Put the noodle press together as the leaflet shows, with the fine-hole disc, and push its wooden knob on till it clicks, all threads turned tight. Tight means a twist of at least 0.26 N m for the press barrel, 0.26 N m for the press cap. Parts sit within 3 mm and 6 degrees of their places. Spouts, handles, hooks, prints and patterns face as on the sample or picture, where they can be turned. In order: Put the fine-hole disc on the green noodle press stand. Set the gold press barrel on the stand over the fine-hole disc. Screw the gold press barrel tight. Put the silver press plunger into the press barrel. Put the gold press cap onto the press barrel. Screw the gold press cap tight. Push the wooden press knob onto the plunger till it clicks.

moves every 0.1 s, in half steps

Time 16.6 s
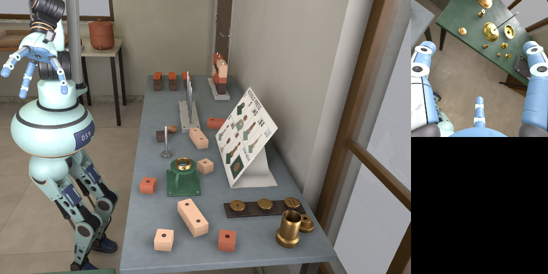C529 R388582453500572430402485485142t500418647i571541647m429541647e359507574

hold
B501499501
B503497502
B505493504
B508489506
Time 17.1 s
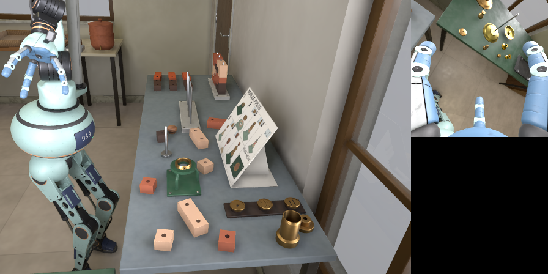C529 R389582452500571430402485484142t500418647i571541647m429541647e360507572

B510485508
B513482509
B516479511
B518477513
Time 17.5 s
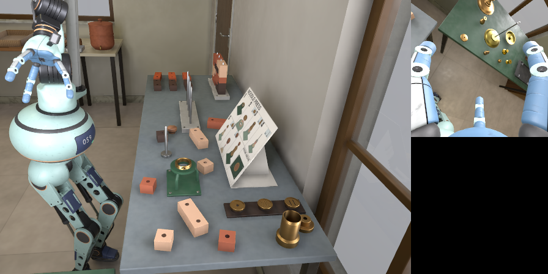C529 R395582444502572430403485482142t500418647i571541647m429541647e363507563

B519474515
B521472516
B523469517
B525467518
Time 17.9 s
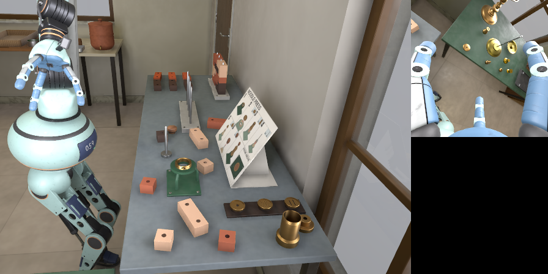C529 R407582432506572430404485477142t500418647i571541647m429541647e369507549

B526466519
B528464521
B528463521
B529462521
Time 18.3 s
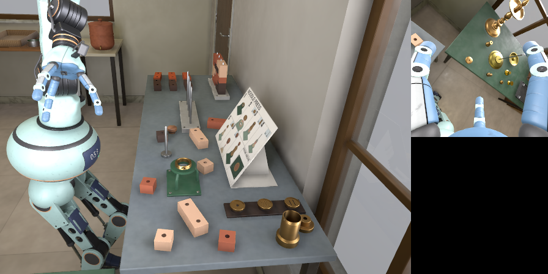C529 R423582417510572431405485471142t500418647i571541647m429541647e377507532

B529463521
B529462522
B529462522
B528463521
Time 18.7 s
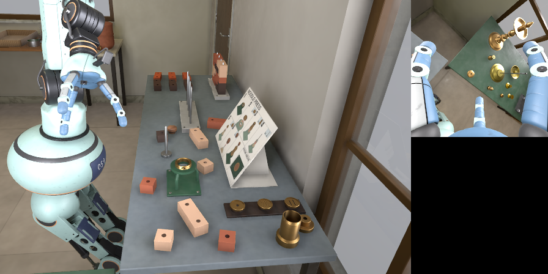C529 R441582402514572432408485465142t500418647i571541647m429541647e388507514

B528464520
B527465520
B526466519
B524468518
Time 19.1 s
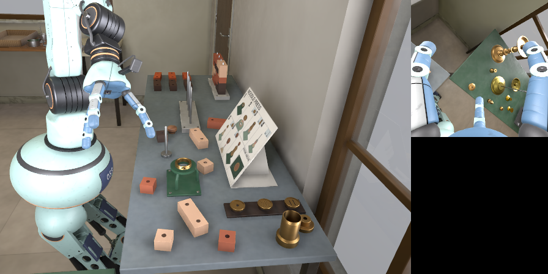C529 R459582389518572433410485459142t500418647i571541647m429541647e398507498

B522470517
B521472516
B519475514
B517478512
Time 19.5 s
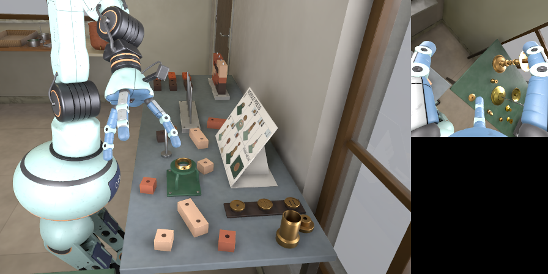C529 R473582380522572434412485455142t500418647i571541647m429541647e408507486

B514480511
B512483509
B510487507
B507491505
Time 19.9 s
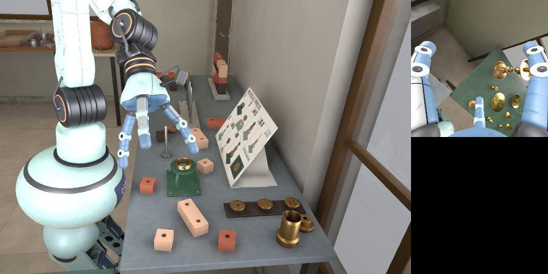C529 R481582375524572434413485453142t500418647i571541647m429541647e413507479

B504494504
hold
hold
hold
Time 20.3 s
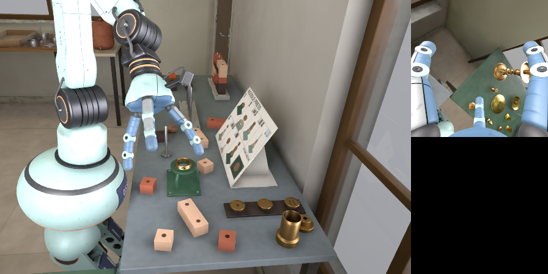C529 R483582374524572435414485452142t500418647i571541647m429541647e414507477

hold
hold
hold
hold
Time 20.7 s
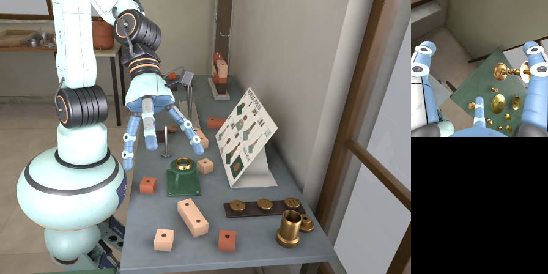C529 R483582374524572434414485452142t500418647i571541647m429541647e414507477

hold
R512512513499496504500t500511500i491495500m509495500
R529526527499492508500t500512500i490494500m510494500
R546542544500486511500t500511500i490495500m509495500
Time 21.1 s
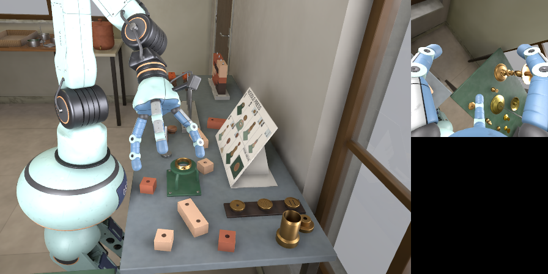C529 R487585378524572435416481449127t500429647i562536647m438536647e415507476

R558554557504482514500t500507499i491495499m509495499
R567564568509478518500t500506500i491495500m509495500
R571566570512476519500t500505500i491494500m509495500
R573568570517474517500t500506500i490494500m510494500
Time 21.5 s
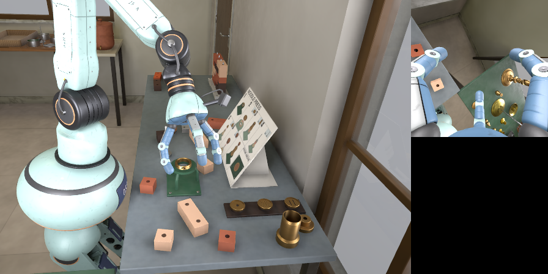C529 R502600393524579444429475434107t500436647i552530647m448530647e421507469

R573568570523472514500t500507500i496498500m508495500
R571568570525470513500t500508500i496498500m504498500
R570568571528468512500t500508500i497498500m503499500
R573568570527468507500t500500501i494496500m506497500
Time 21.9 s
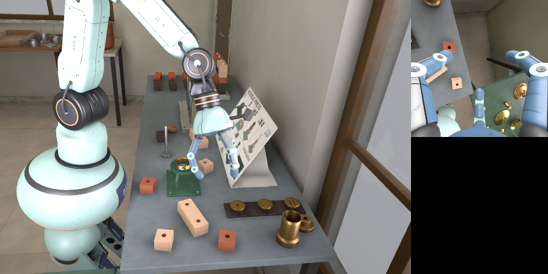C529 R517614409525590465448482417091t500445647i546527647m454527647e434509462

R573568570527468503500t500511500i479488497m521488497
R573570570525466502500t500502500i499500500m500500499
R573568570521466501500i501501500m498501500
R573568570515468499500t500498500i510506501m489506501
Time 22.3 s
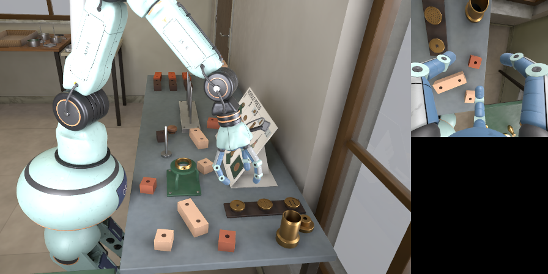C529 R533630425529595486470495405081t500448647i541524647m459524646e450514457

R573568570509470499500
R573568570506470502500
R575570571503470510500
R575572569503470522500
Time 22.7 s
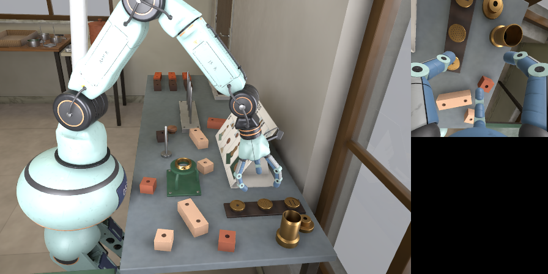C529 R549645441525597495492497400087t500448647i545526647m455526647e467524457

R570576565505472534500
R561578556504474536500
R550576545503476529500
R530562528501482515500
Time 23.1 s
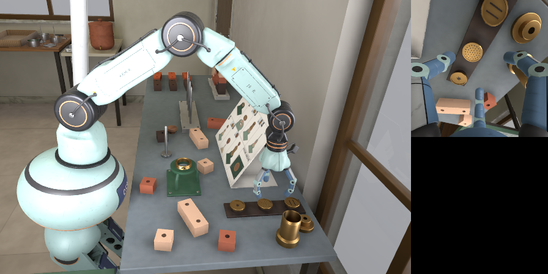C529 R560662453501600500511499401087t500448647i545526647m455526647e489544459

R513546511500488506500
R503524503
R500508500503498499500
hold
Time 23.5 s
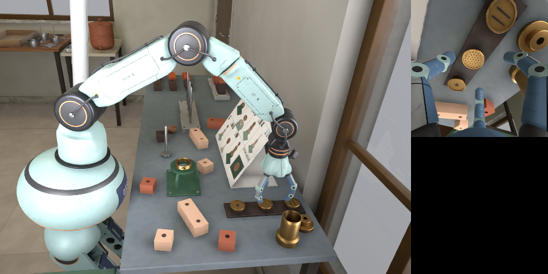C529 R561666453500600500516500401087t500448647i545526647m455526647e493550460

R500498500
hold
hold
R494514504t500511500i490494500m510494500
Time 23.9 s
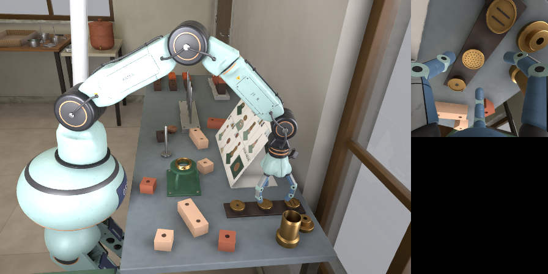C529 R561666453500600500516500401087t500448647i545526647m455526647e492550460

R488528509t500504499i494496499m506496499
R486542510t500516497i480488496m521488496
R488548509t500505500i496498500m504498500
R494542506t500515497i484491496m515491496
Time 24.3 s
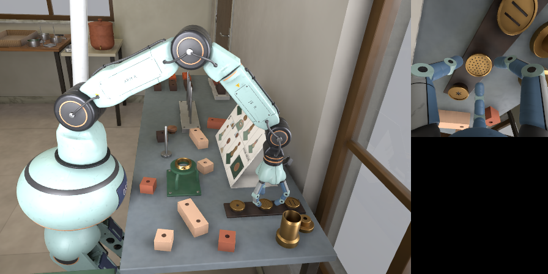C529 R558675455500600500516500401057t500461646i531518645m469518645e494553460

R497530501t500498501i505503502m495503502
R498518499
hold
hold
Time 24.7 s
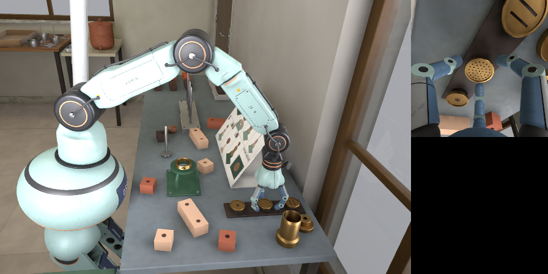C529 R558679456500600500516500401064t500460647i535520647m465520647e496555460

hold
Rt500506500i494497500m506497500
Rt500512500i489494500m511494500
Rt500512500i489494500
Rt500503500i495497499m505497499
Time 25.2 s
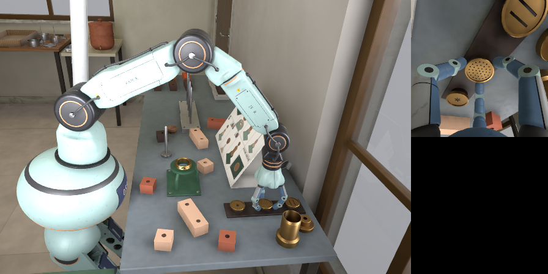C529 R558679456500600500516500401048t500468647i528516647m472516647e496555460

Rt500505498i492495497m508495497
Rt500509496i488492494m512493494
Ri488493495m512493495
Rm511494496
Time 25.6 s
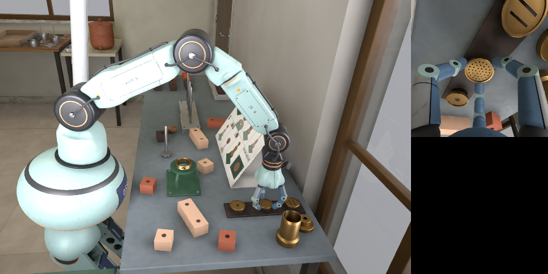C529 R558679455500600500516500401045t500469646i527515646m474515646e496555460

hold
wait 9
R500492500
R500486500
R500488500
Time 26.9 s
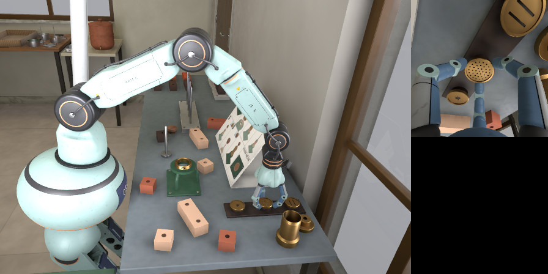C529 R558677456500600500516500401046t500469646i527515646m474515646e495554460

hold
hold
hold
R500476500500492500500
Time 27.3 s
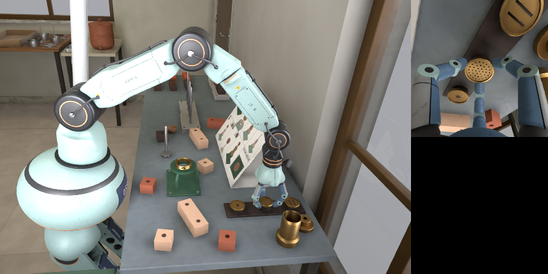C529 R558676456500600500516500401046t500469646i527515646m474515646e495554460

R500450500500482500500
R498420499499470502500
R498396499499460502500
R500382500500452500500
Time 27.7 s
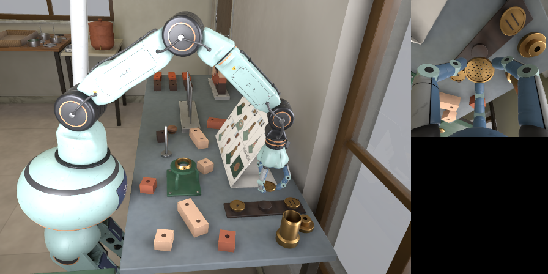C529 R558657456500600500541500409046t500469646i527515646m474515646e489545461

R496380501500448500500
R473388512499448502500
R446406527499448502500
R417452543499448502500
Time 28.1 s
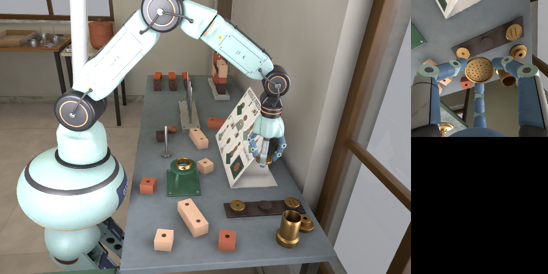C529 R550635459501600500573499432045t500469646i527515646m474515646e476531463

R395496550499448502500
R388518554499446502500
R387524556501446503500
R387526556501448503500
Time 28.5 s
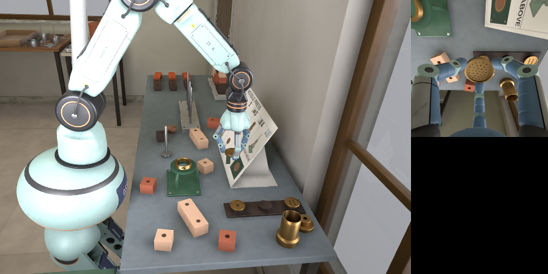C529 R526638471500600500594500466045t500469646i527515646m474515646e461520468

R388526554502448501500
R387526556502448501500
R390524554499448502500
R398524549499452502500
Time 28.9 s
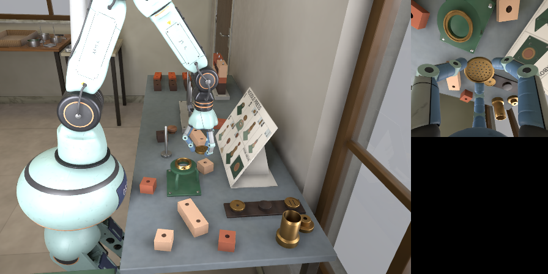C529 R501644483501600499600499505045t500469646i527515646m474515646e449514471

R410526545501456503500
R436526532501468503500
R459522519501478503500
R481514510
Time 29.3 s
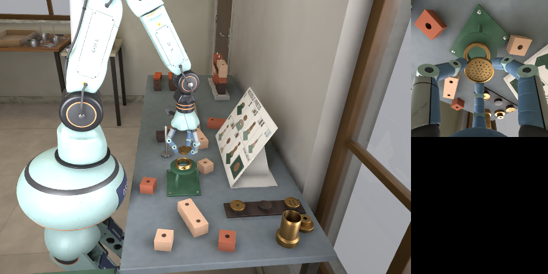C529 R488649489500600500596500527045t500469646i527515646m474515646e445512473

hold
hold
hold
R499512497
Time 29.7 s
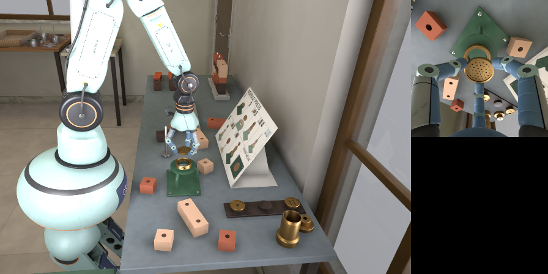C529 R488650489500600500596500527045t500469646i527515646m474515646e445513473

R497524497
R497534497
R499538497
R499534497
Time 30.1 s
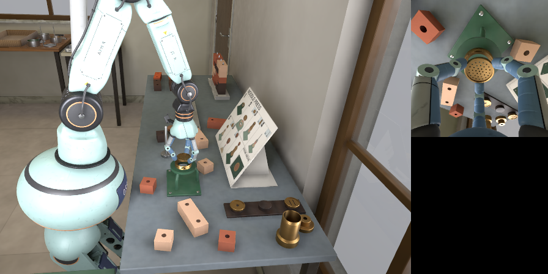C529 R488657489500600500596500527045t500469646i527515646m474515646e452515475

R499524497
R498514499
R500508500
R500508500
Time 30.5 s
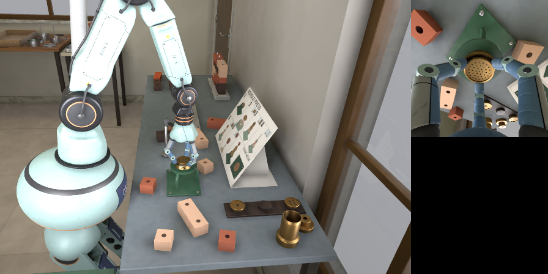C529 R488660489500600500596500527045t500469646i527515645m473515646e455517476

R500510500
hold
hold
R502500501500500500500i490494497
hold
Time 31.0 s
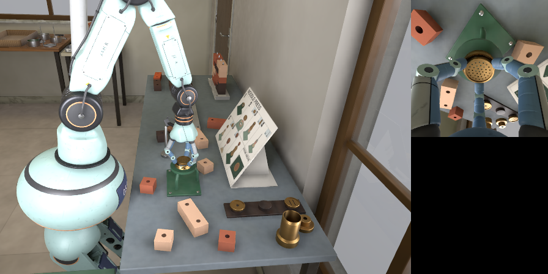C529 R488659489500600500596500527046t500469646i527515646m474515646e455517476

hold
Ri489493497m510493497
R500500500
hold
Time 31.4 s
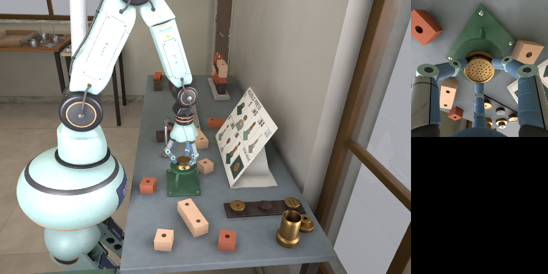C529 R488659489500600500596500527046t500469646i527515646m473515646e455517476

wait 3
R500506500t500505499i495496498m505497498
R498508499500498500500t500499500i499500500m501500500
R498508499t500498500i502501500m498501500
R500508500500498500500t500495500i503502500m496502500
